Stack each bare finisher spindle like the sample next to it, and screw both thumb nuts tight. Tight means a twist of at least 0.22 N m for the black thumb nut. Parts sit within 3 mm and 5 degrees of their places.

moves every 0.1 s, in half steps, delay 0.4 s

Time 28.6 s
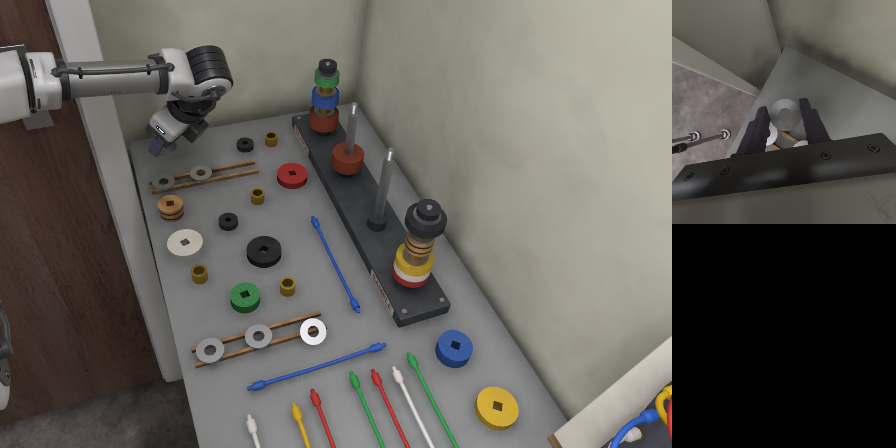C548 R437678451455585527550500586039e389611386

R569470493500538500500
R567470492500538500500
R568468490500538500500
R568466490500540500500
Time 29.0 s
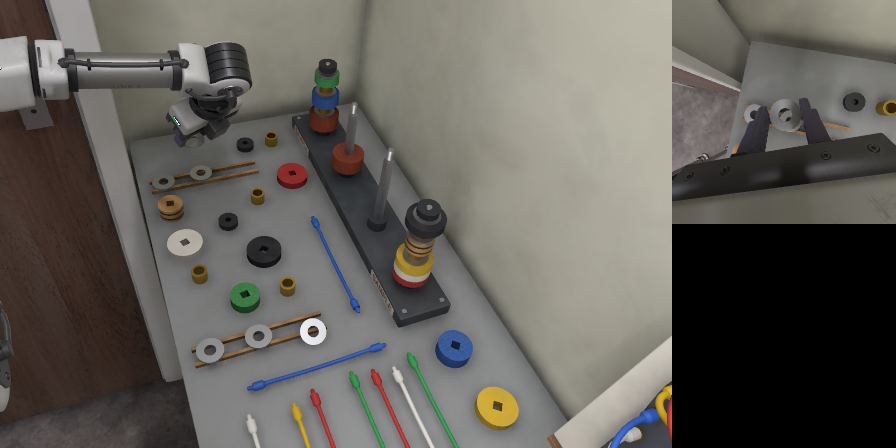C548 R451670449464585538573500568039e392606387

R569468491500540500500e516480503
R568468490500538500500e516480503
R568468490501538498500e518484504
R570468489501540498500
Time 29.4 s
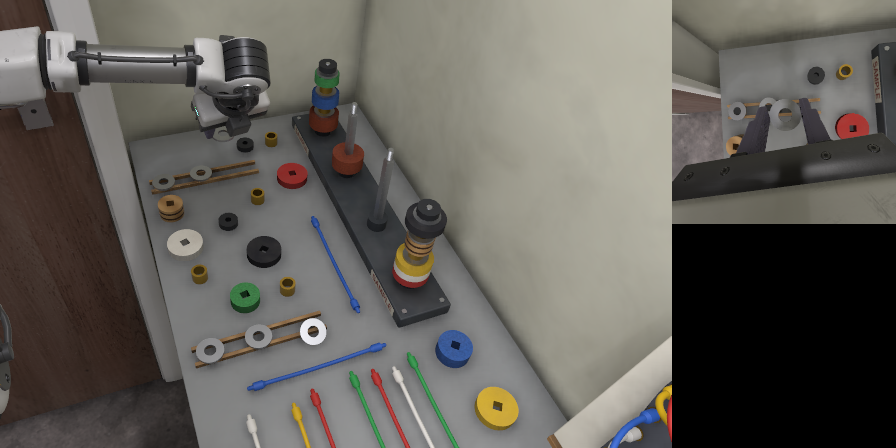C548 R466664446476585547589500545039e396603388

R568470490500540500500
R568470490500538500500
R569468491500538500500
R568468490500538500500
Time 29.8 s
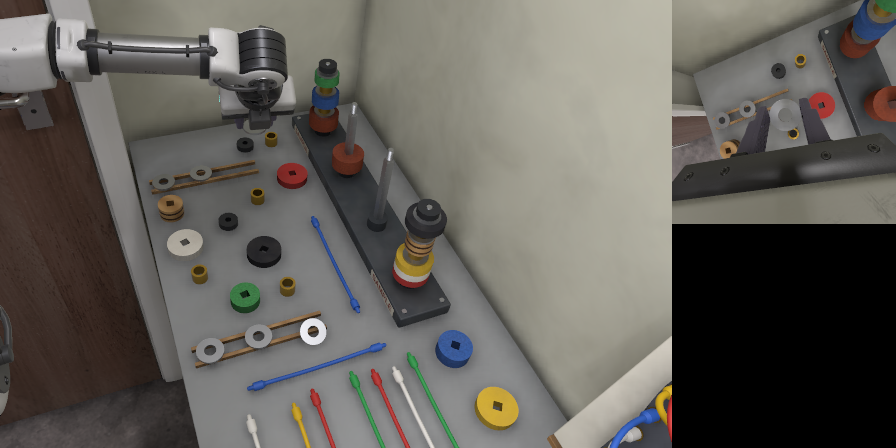C548 R480657444490585552598500518039e399599388

R569470491501538498500e524492504
R570472495501538498500
R566476498500536500500
R559482504500534500500
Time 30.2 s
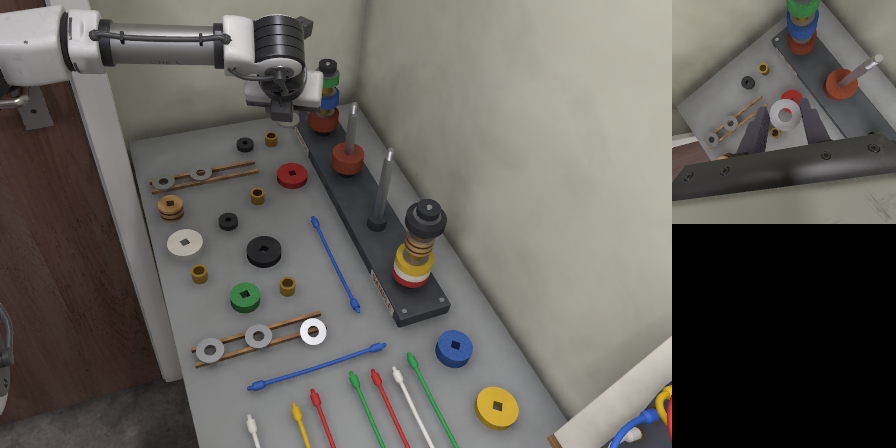C548 R495650442506585552599500489039e404598389

R548490510501526498500
R535496511501518498500
R517500505500510500500
R506500502
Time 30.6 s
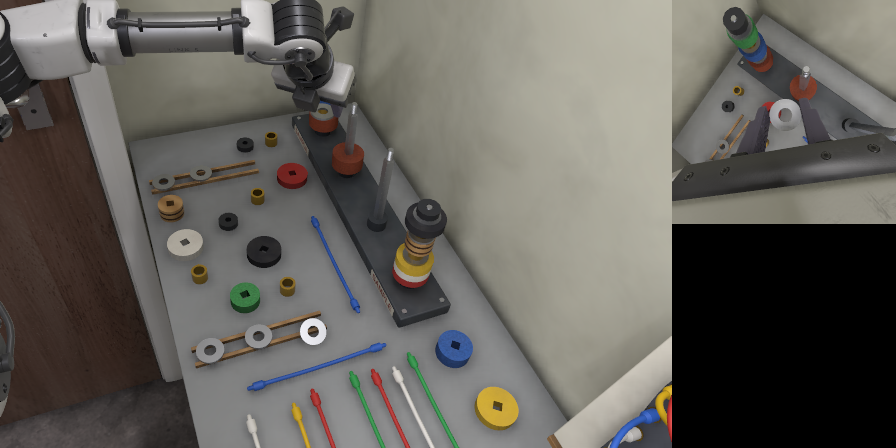C548 R509644441520585549593500462039e410597391

hold
hold
R506500511
R512502523
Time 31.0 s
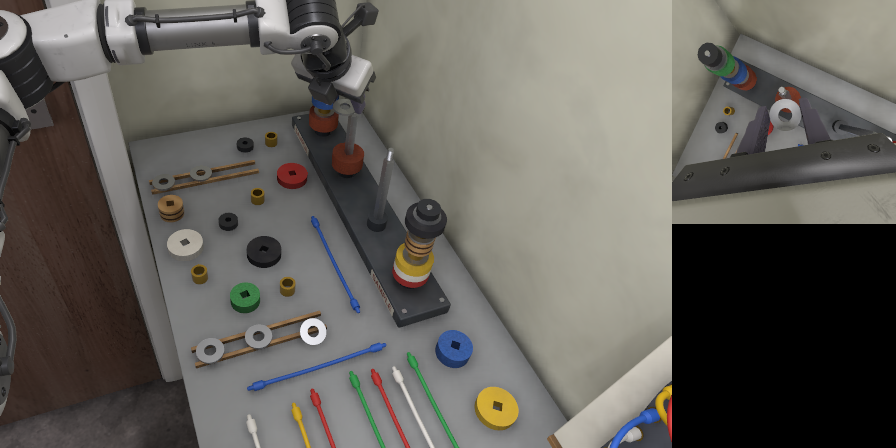C548 R517643442527585545586500449039e414599392

R516504529
R514504528e521500502
R512504523
R508504517
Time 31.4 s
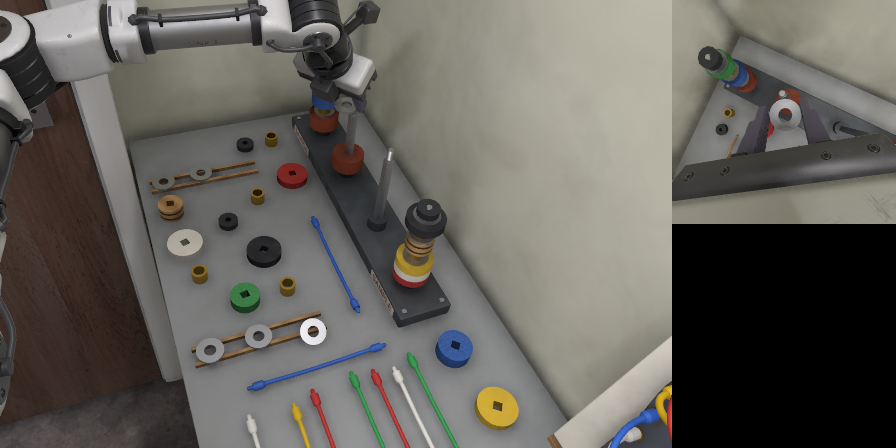C548 R518643444527585545586500449039e415599392

R505508509
R502512501
R500518500
R500526500
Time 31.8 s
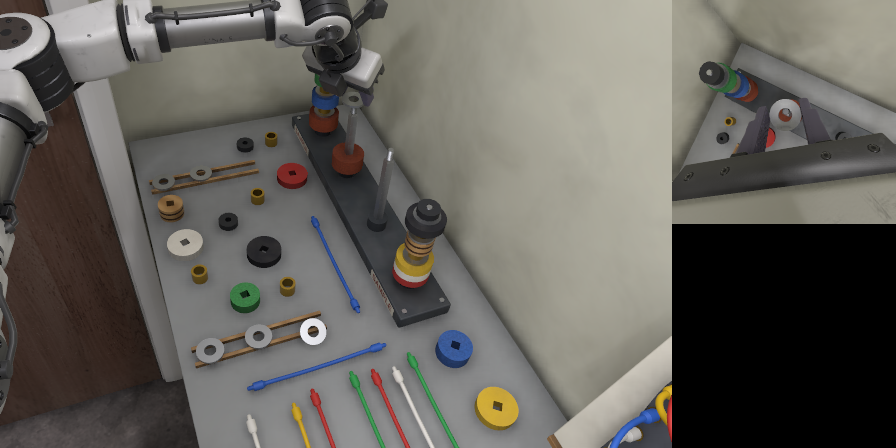C548 R521644449527585545586500449039e420600392

R500528500
R500530500
R498542499
R500558500e495526502
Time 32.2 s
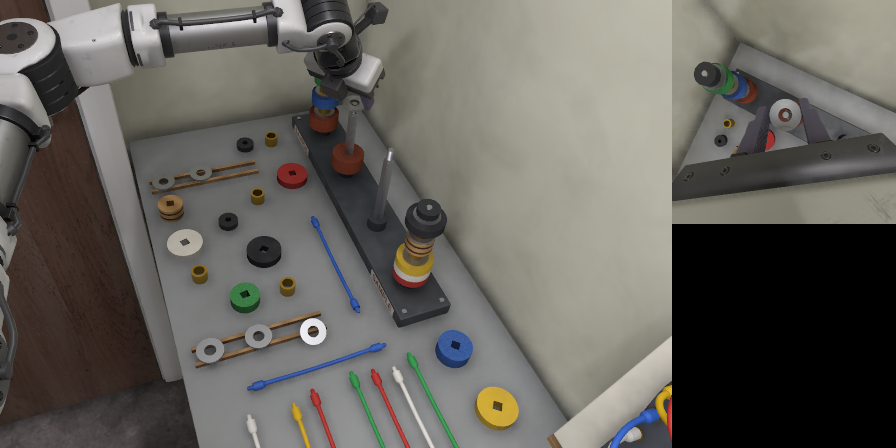C548 R521647450527585545586500449039e420601393

R500566500e501524503
R500566500
R500564500
R500558500
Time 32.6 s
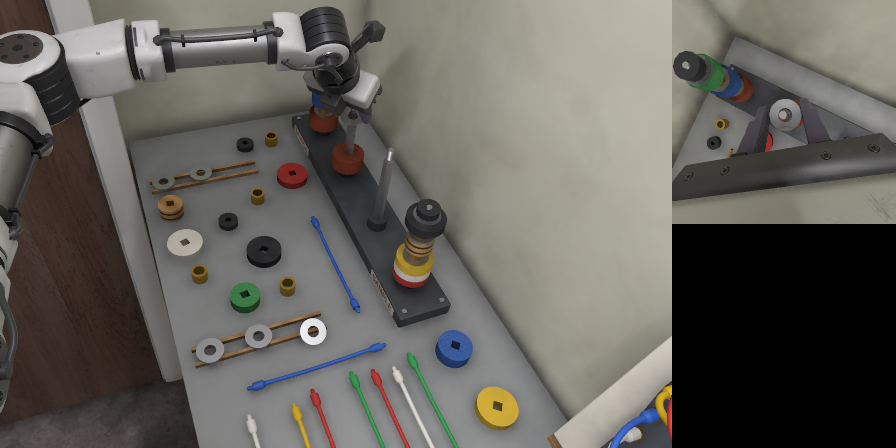C548 R521655450527585545586500449039e420605393

R500542500
R500520500500500500515
hold
hold
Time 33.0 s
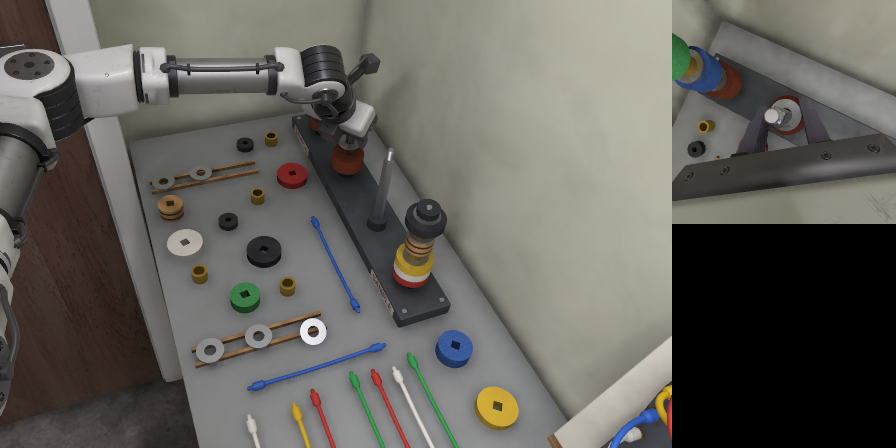C548 R521669450527585545586500449039e420612394

hold
hold
hold
hold
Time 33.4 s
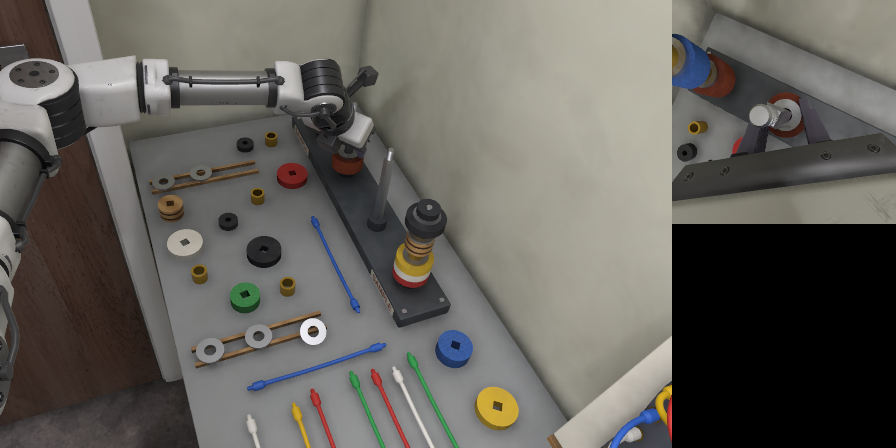C548 R521673450527585545586500449039e420615394

hold
R485494480
R466488457500500500490
R441488446499498502500e437478490
R422494449494498504500
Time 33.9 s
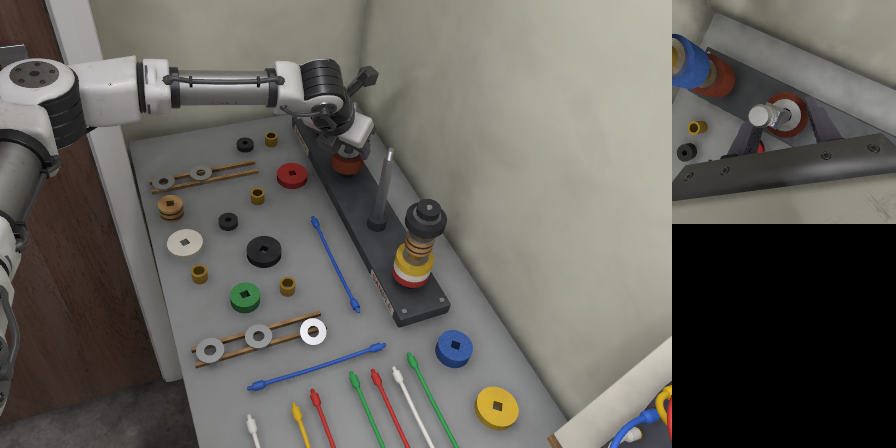C548 R521673450527585545586500449054e420615394

R406504459491498505500
R402510470491498505500
R404514480491498505500
R413514484491498505500
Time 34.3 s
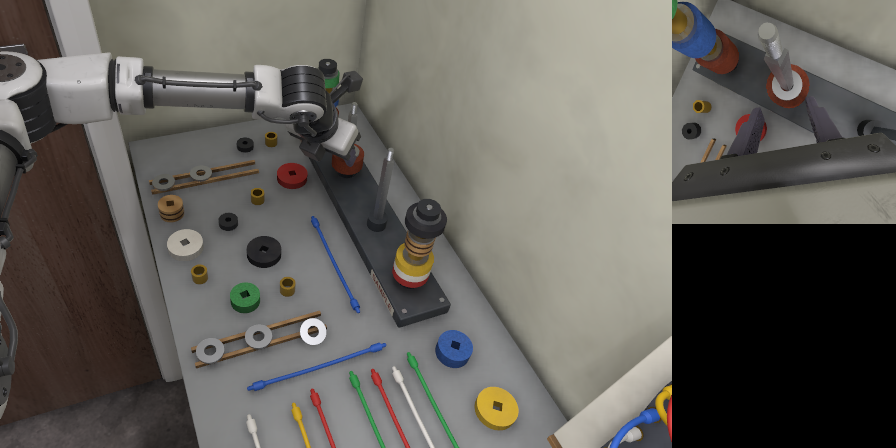C548 R512671441526585545586500450054e412613393

R425516487494498504500e443494475
R439518489494498504500
R459518493
R476522496497498503500
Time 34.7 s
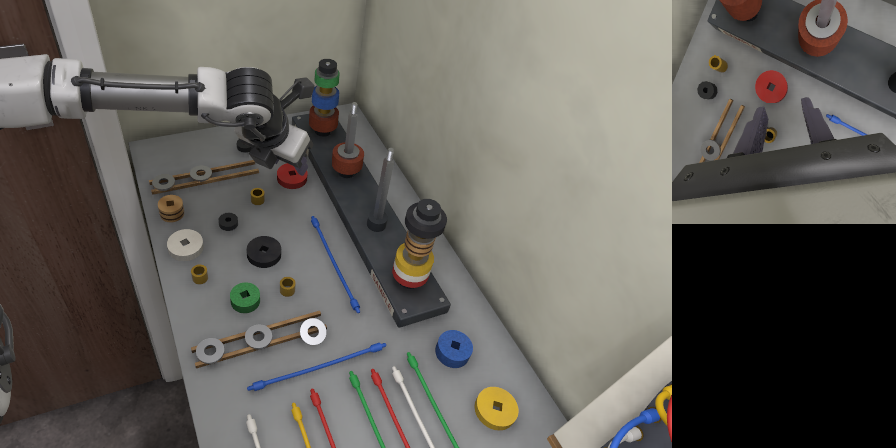C548 R492673436523588541587500451044e394611388

R489512500
R496504500
hold
hold
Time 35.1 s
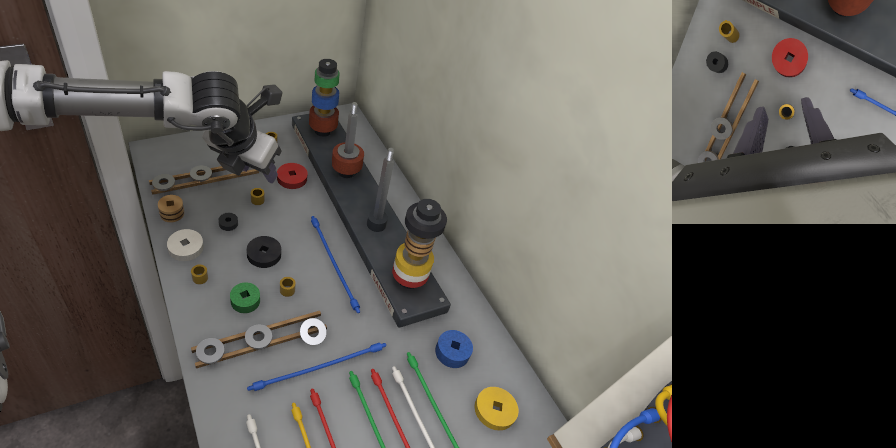C548 R481677434521590538588500452044e384611383

R501522498
R502544494
R504552495
R503544499
R500532500
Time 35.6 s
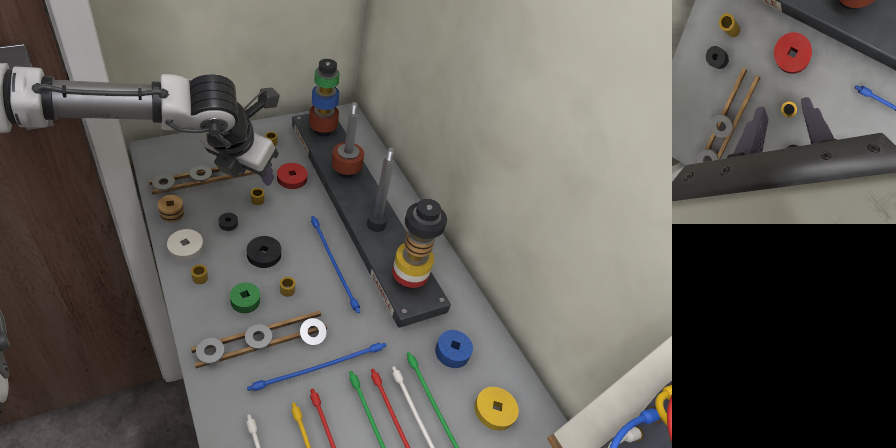C548 R480678434520591537588500452044e384612383

R500520500
R500510500
R500506500
hold
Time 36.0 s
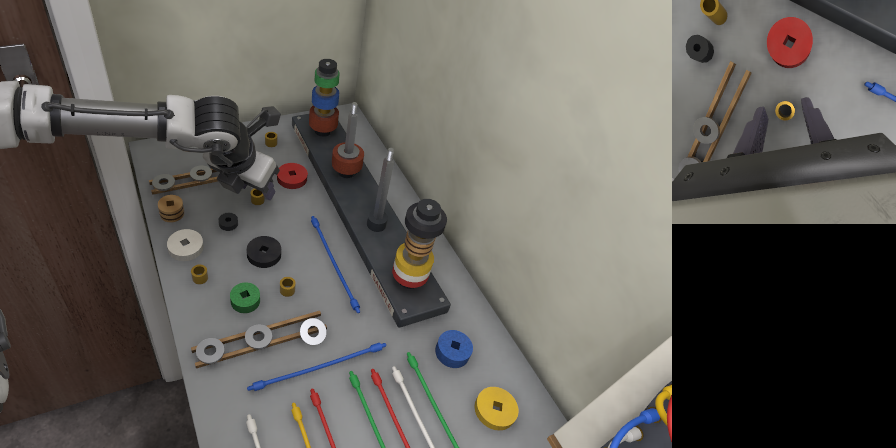C548 R481687433520591537588501452044e384617383

R500502500498500499475
hold
hold
hold
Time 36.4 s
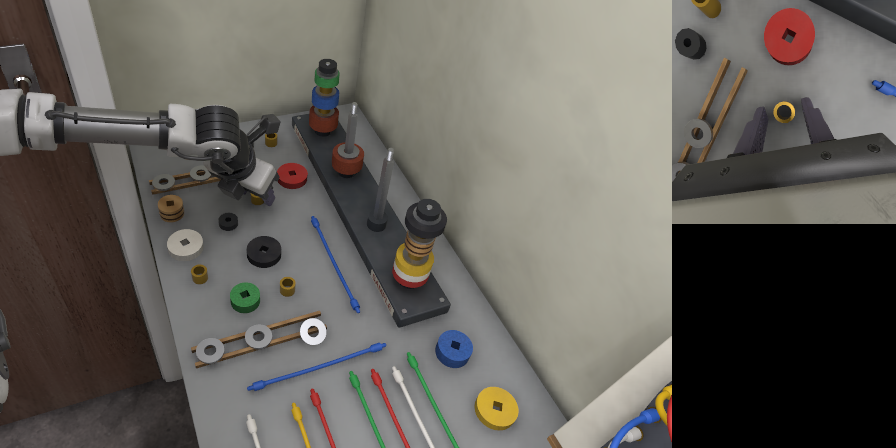C548 R481690433520591538588500452044e385619383

hold
hold
hold
hold
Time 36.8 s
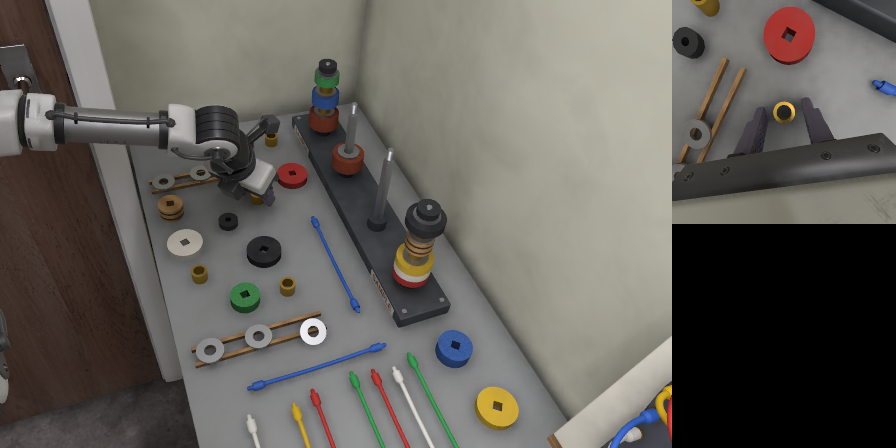C548 R481690433520591537588500452041e384619383

hold
R501500498500500500490
hold
R500500500
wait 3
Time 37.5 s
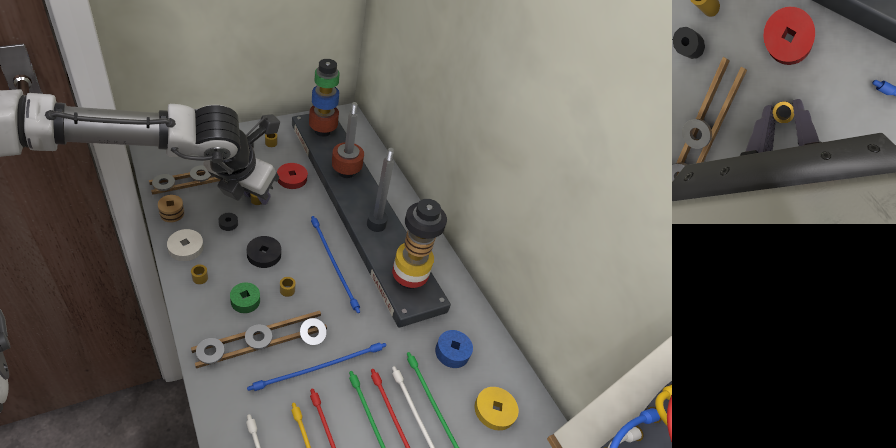C548 R481690433520591537588500452024e384619383

hold
R502476501
R506448501
R521426502500502500500
R536418507e523452512
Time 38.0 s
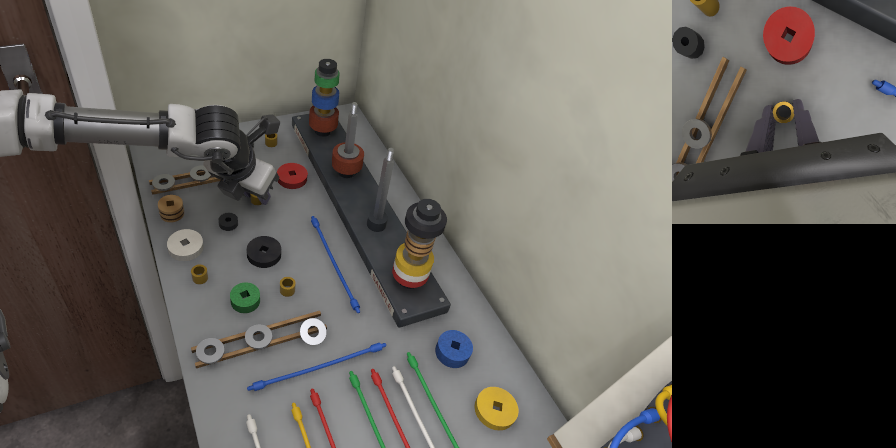C548 R481690433520591537588500452024e384619383

R548416510500502500500
R557418514
R562422514500502500500
R563422514
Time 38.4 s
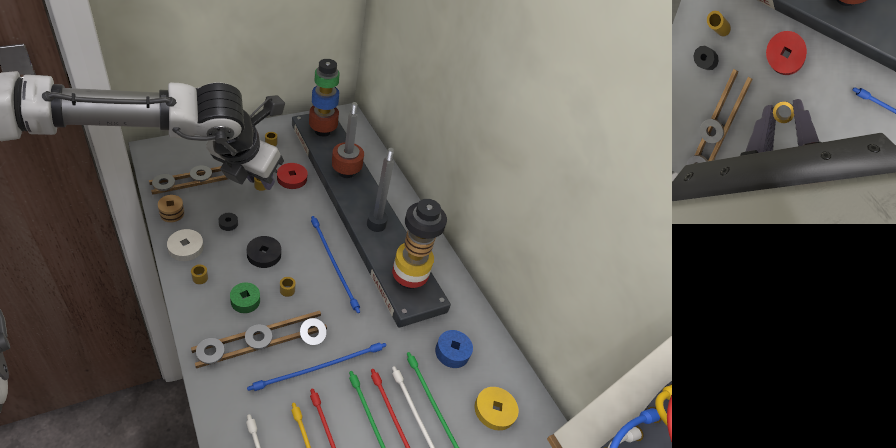C548 R484679433521591537588500452024e385615384

R562422514e555462513
R562426514503502499500e561460511
R559434515
R554446517500502500500
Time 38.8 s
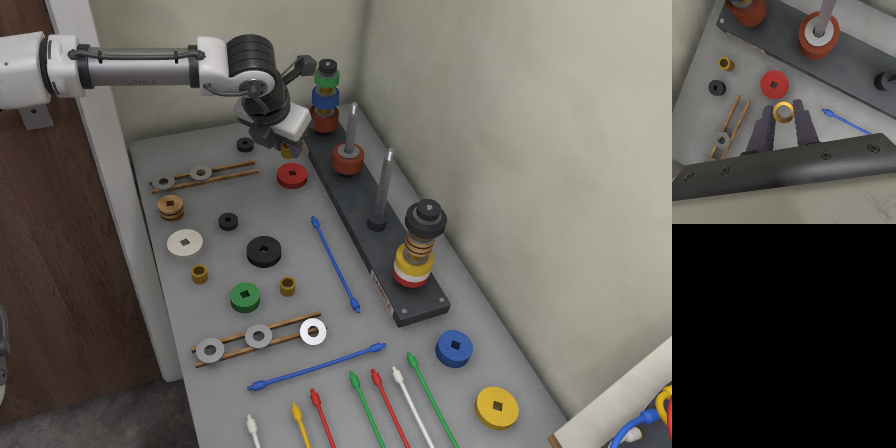C548 R496662436521591536587500451024e395606388

R547462518
R542474518
R532486516
R522494514
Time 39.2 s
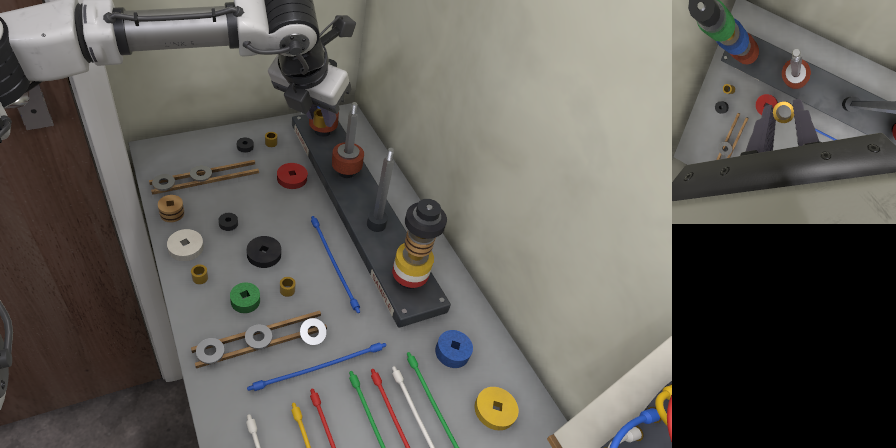C548 R508647439521591537587500450024e408598391

R511500509
hold
hold
hold
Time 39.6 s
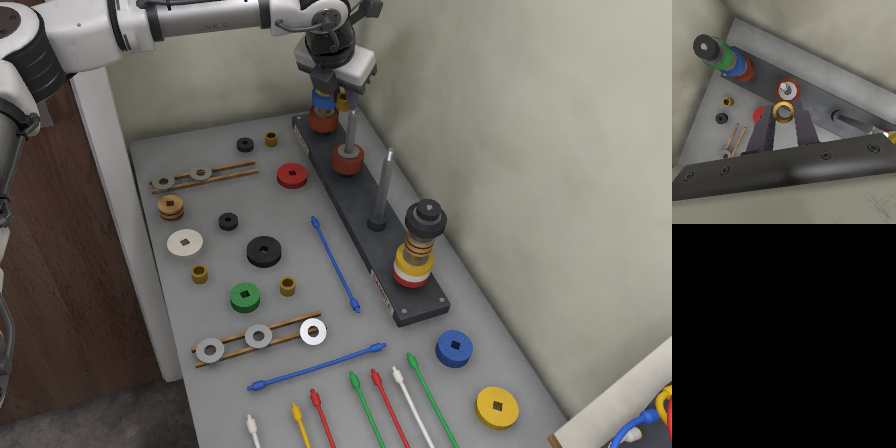C548 R516642443521591536586500449024e418597392

hold
R505500509
R510502517
R514504519
R513506521e517500501
R510504517
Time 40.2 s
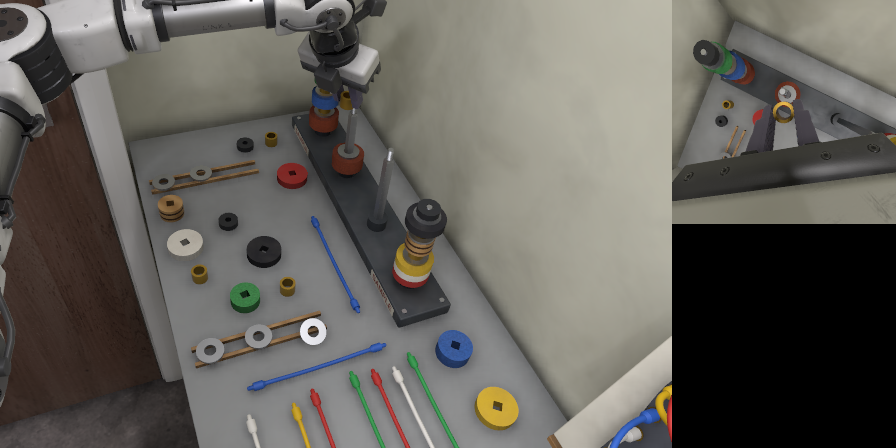C548 R517642443521591536586500449024e420597392

R506504511
R504508506
R501512503
R500518500
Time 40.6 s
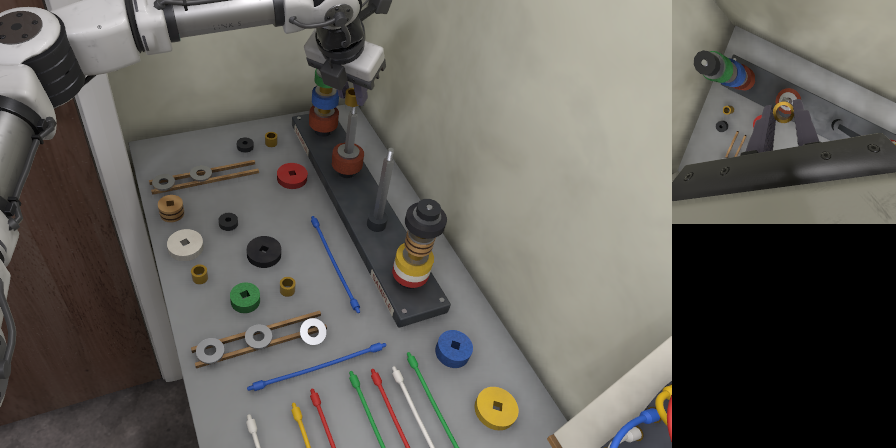C548 R520643447521591536586500449024e424598393

R500524500
R500528500
R500530500
R500542500
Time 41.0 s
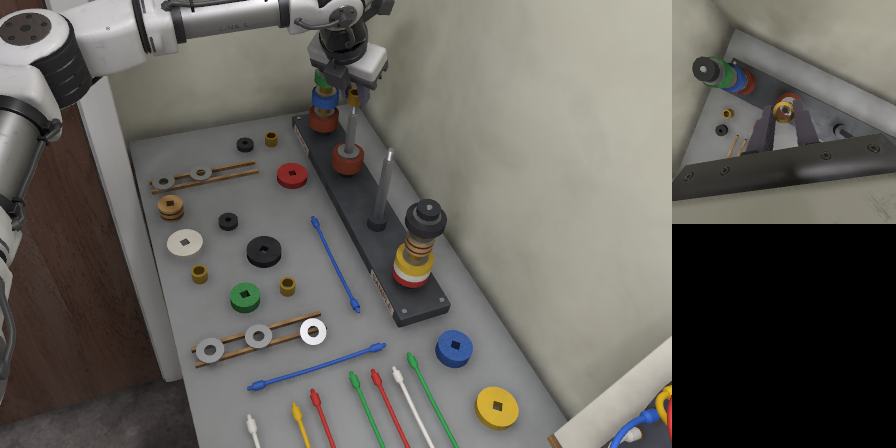C548 R521645449521591536586500449024e425599393

R500554500e493524501
R500562500e497522501
R500562500
R500562500
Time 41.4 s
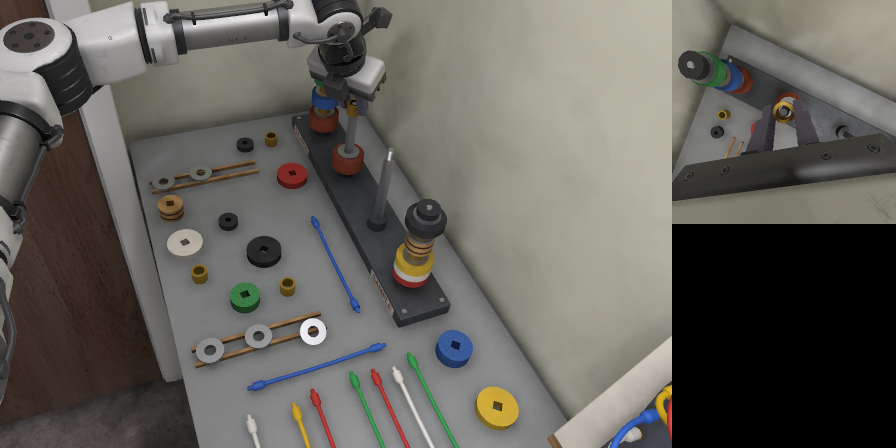C548 R521651449521591536586500449024e425602393

R500558500
R500538500
R500518500500500500515
hold
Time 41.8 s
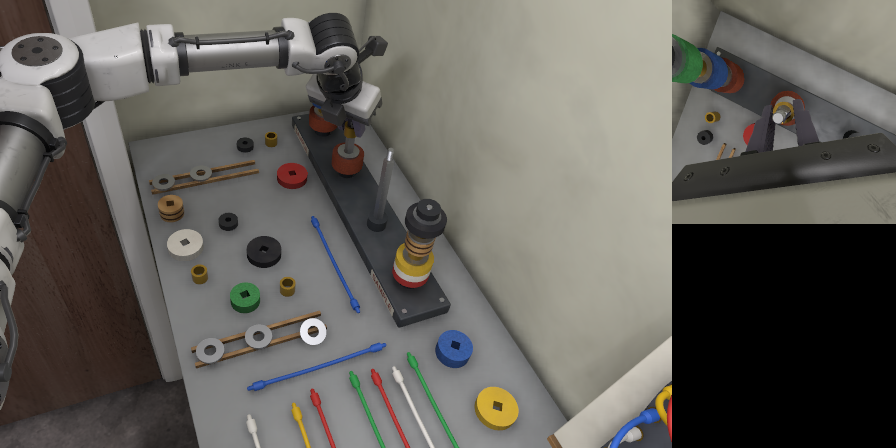C548 R521663449521591536586500449024e424607394

hold
hold
hold
hold
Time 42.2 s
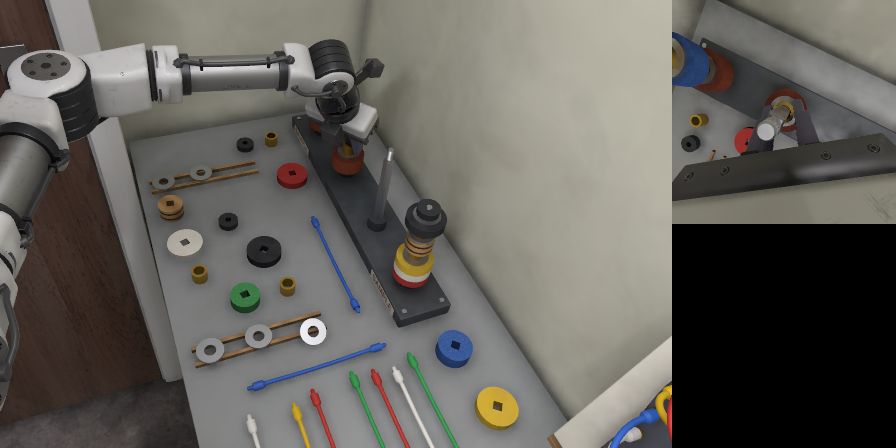C548 R521671449521591536586500449024e425612394

hold
hold
R485492478
R470482454500502500531e450482496
R453466443501510498500e430470491
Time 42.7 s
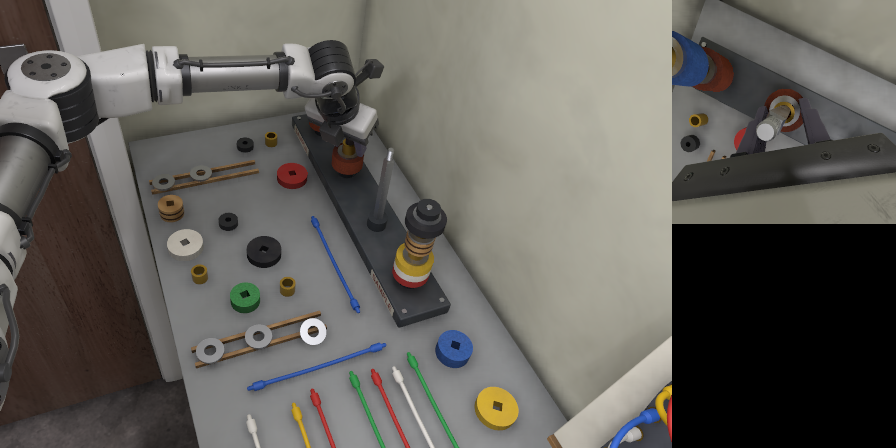C548 R521672449521591536586500449039e425612394

R443454440500518500500
R439444441500522500500
R448438440500522500500
R480452426499522502500
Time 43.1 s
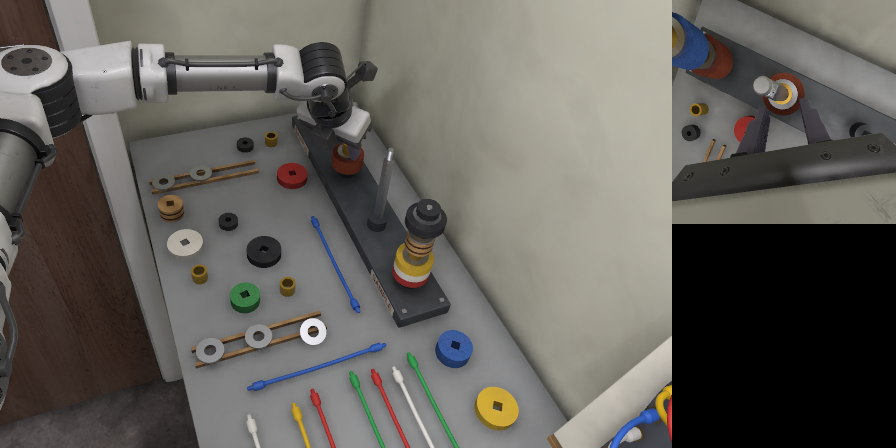C548 R517669443522591536586500448039e420610394

R516472409497524501500e487480494
R542490403497524501500e512486503
R552496405500524500500e527492507
R557500405500524500500e537496510
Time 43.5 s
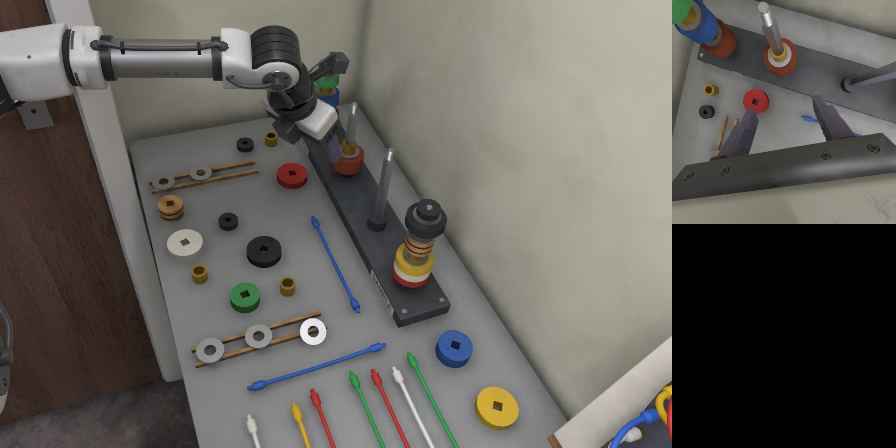C548 R505657430528590533577500436070e402604390

R556500407500522500500e544498510
R556500407498522499500e548498510
R556500407498522499500e551496509
R556500407500524500500e558494508
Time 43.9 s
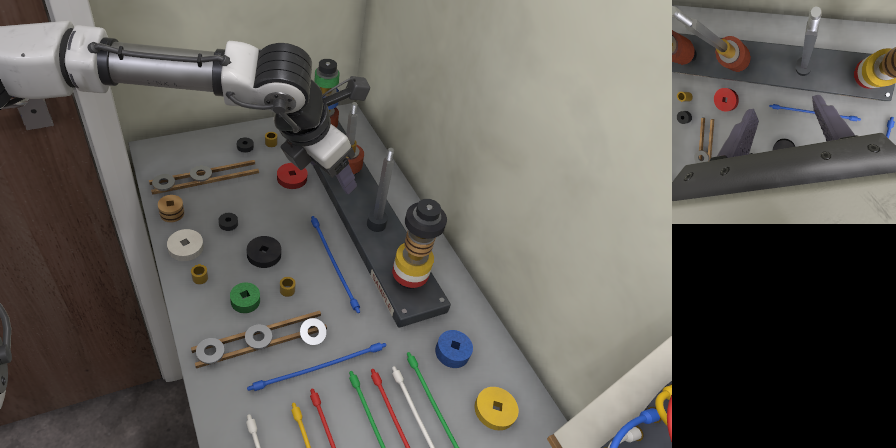C548 R513655410533590528564500423070e403601390

R557500405500524500500
R556500407500522500500
R554502406500522500500
R556502407500524500500e574498500
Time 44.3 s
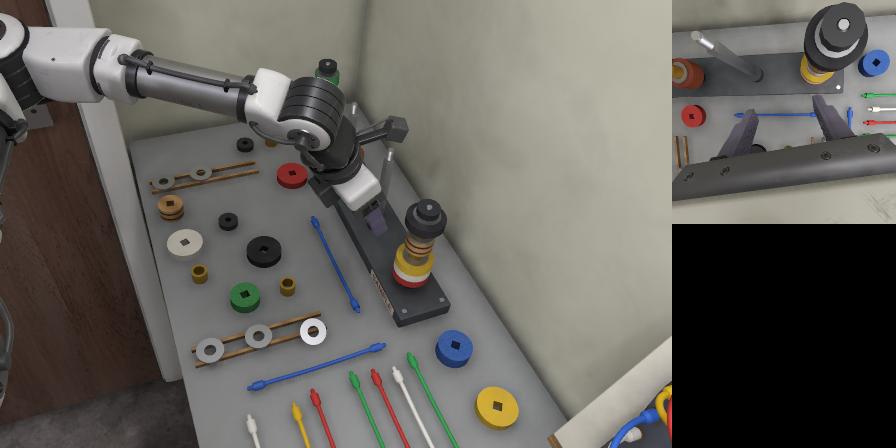C548 R525655390537590522551500414070e413600392

R560508413498524499500e579498495
R566526428498522499500
R571544448500522500500
R566558479500522500500
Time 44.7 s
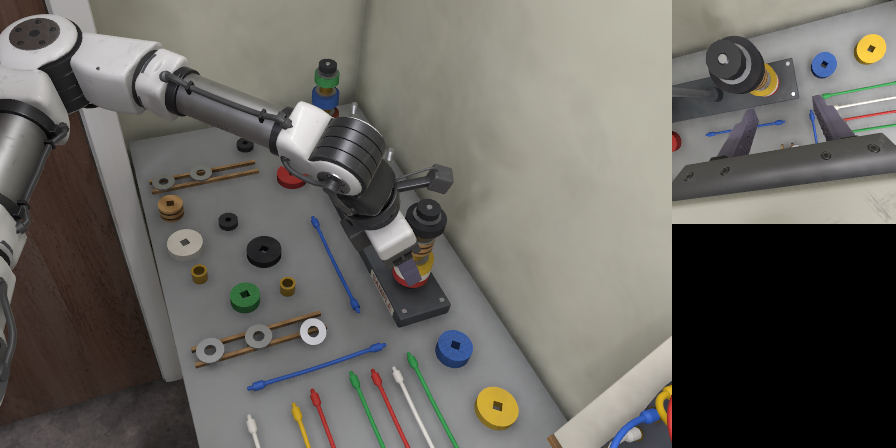C548 R537655370540590516536501407070e427600393

R556564502500520500500
R542562514500516500500
R533554514501514498500e519530497
R521542511501510498500
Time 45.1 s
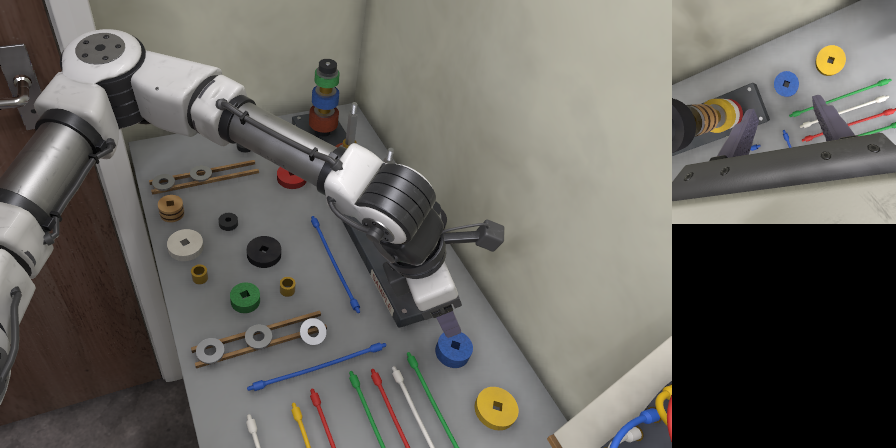C548 R551661356541591509520500402070e444602392

R512532507500506500500
R506518502498504499500
hold
hold
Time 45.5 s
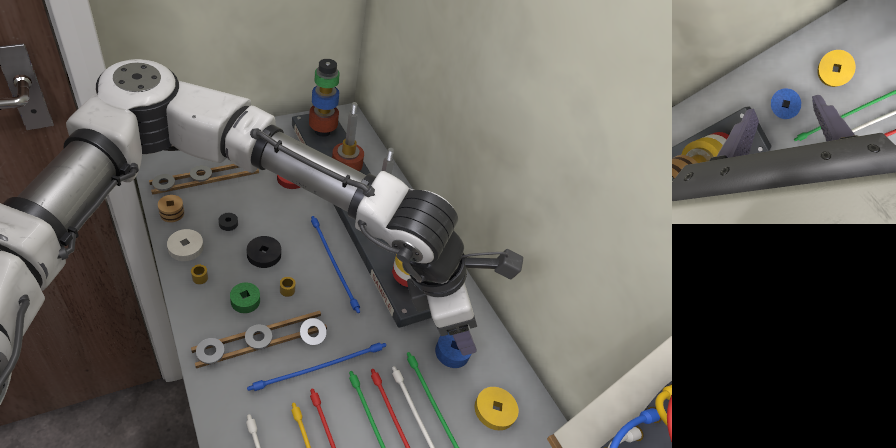C548 R559674358542591504508500400070e451611391

hold
hold
R500522500502498501500
R501544498
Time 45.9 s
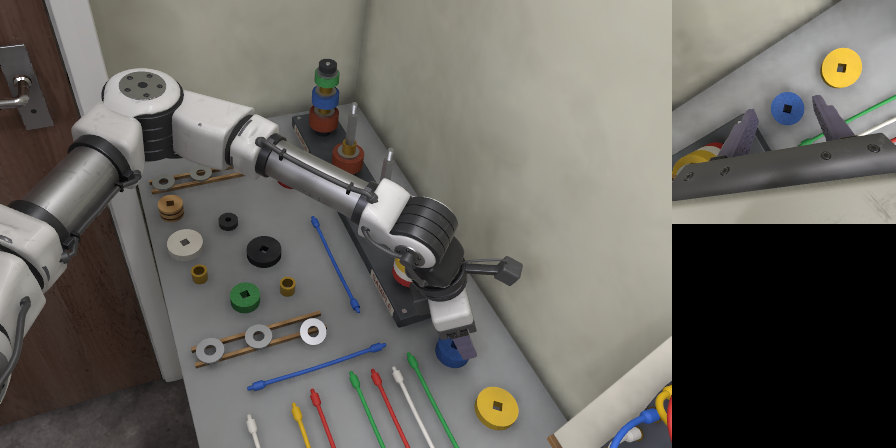C548 R560677358542591502505499400070e452614390

R501552498
R501546498
R500532500
R500520500
R500510500
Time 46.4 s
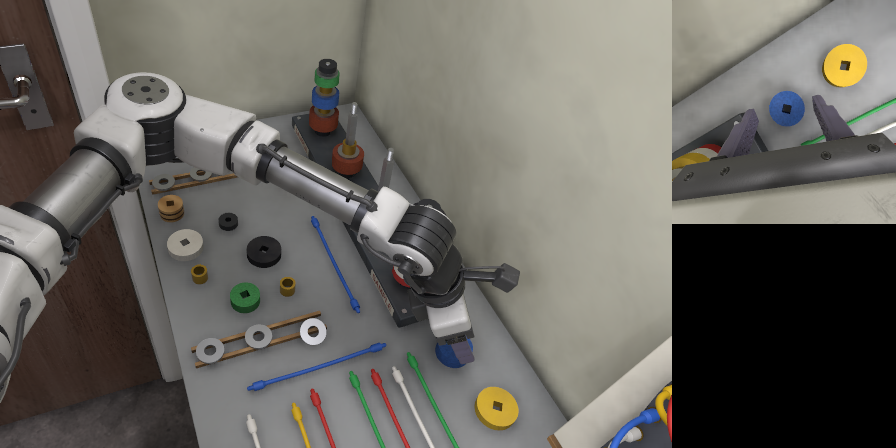C548 R560682358542591503506500400070e453616390

R500506500
hold
hold
R500500500500500500475
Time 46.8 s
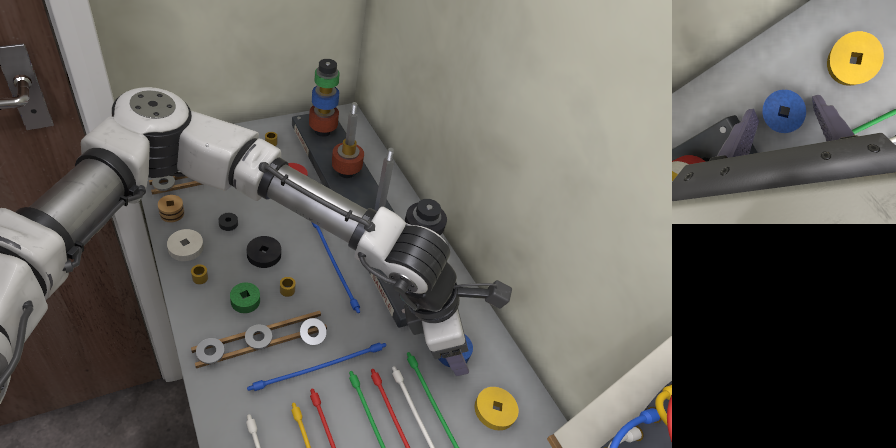C548 R560689358542591503506500400070e453620390

hold
hold
hold
hold
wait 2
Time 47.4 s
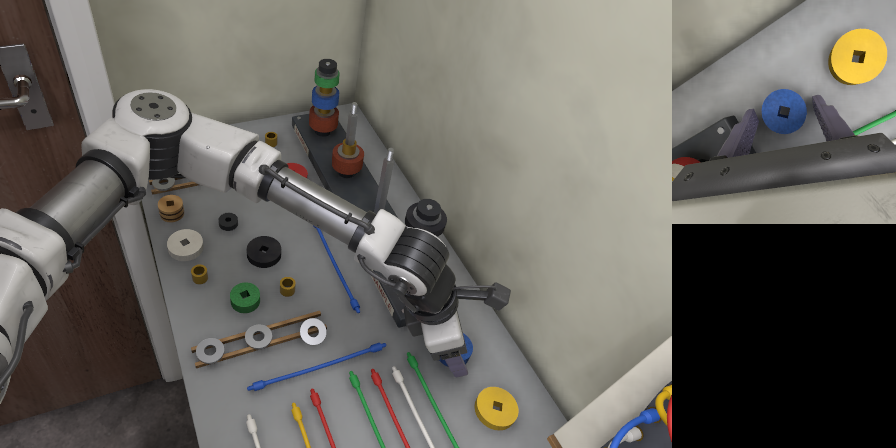C548 R560690358542591503506500400070e453621390

hold
R500500500500500500493
R500500500500500500504
hold
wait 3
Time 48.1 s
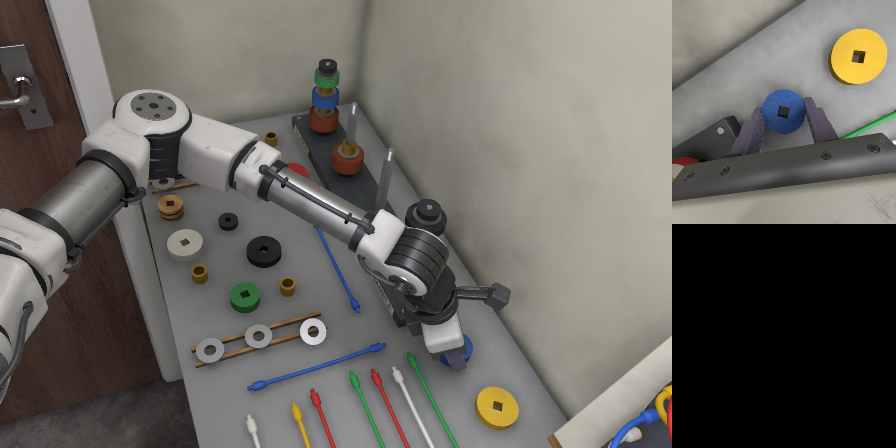C548 R560690358542591503506500400049e453621390

hold
R494474498500498500500e497478503
R487446494500494500500
R465430485500490500500
R440432478500486500500
R421442481500482500500
R414448493499480502500
R420454524499482502500e424464509
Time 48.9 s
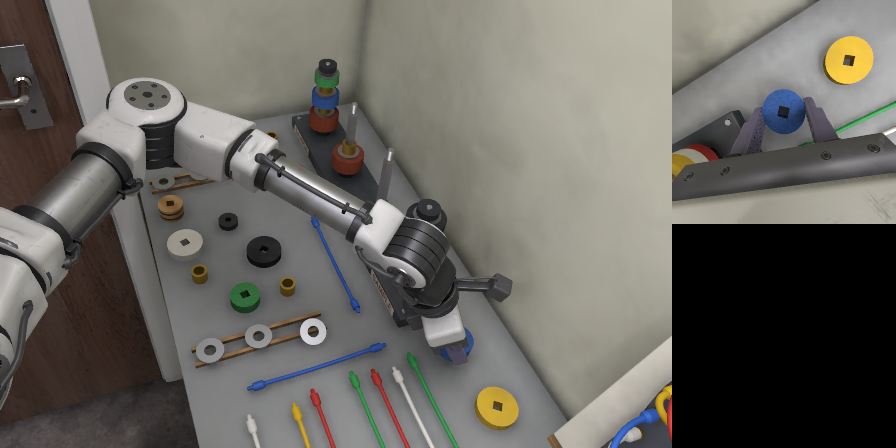C548 R558683357542591504509500400049e452617390

R433458558499482502500e419470506
R448462584500482500500e423476501
R459466594500480500500e431482498
R464466598500480500500e436484496
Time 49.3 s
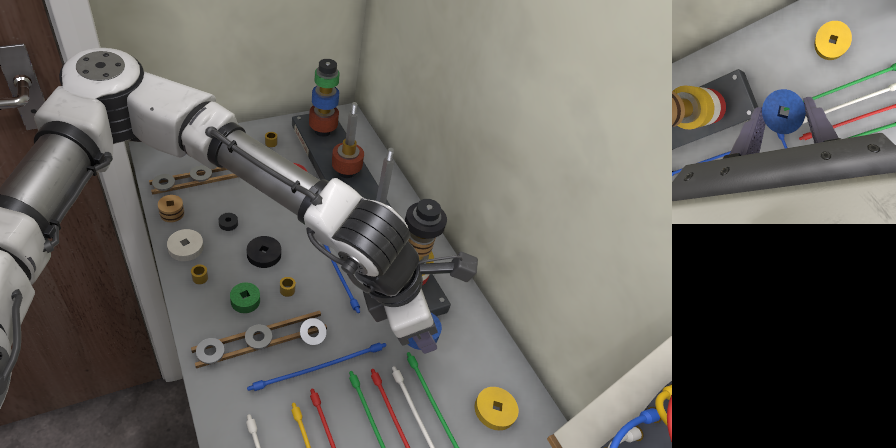C548 R542670355541590510522500402049e441609393

R466468599500482500500e446488494
R466468599500482500500e450488494
R466468599500482500500e457488492
R466466599500482500500
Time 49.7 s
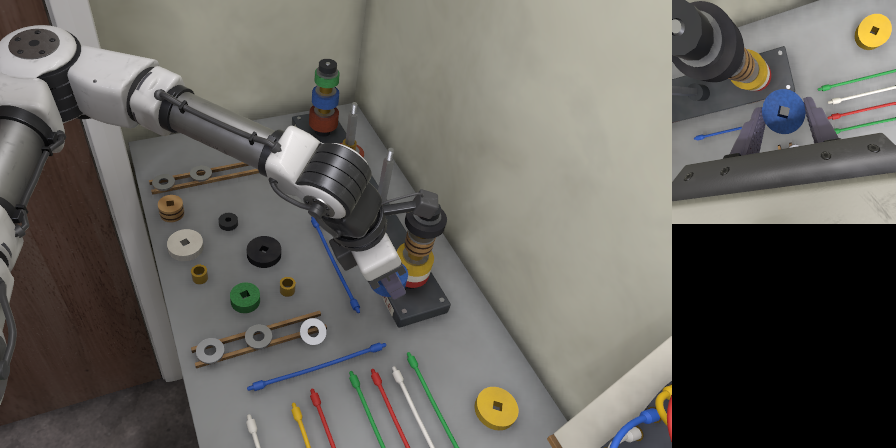C548 R532662372540591515535500406049e425604393

R466466599502480501500
R464468598502480501500
R467468597500482500500e481486494
R467468597500482500500
